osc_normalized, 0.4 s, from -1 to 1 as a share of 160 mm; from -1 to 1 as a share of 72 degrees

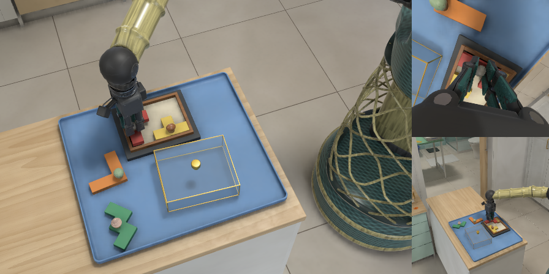R 756 -597 886, 0 1 -100, -39 -92 -1, 18. Camera 1276 27 2034, -44 -32 -84, -59 81 0

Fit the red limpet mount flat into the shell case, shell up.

[0.013, -0.012, -0.061, 0.000, 0.000, 0.000, 1.00]
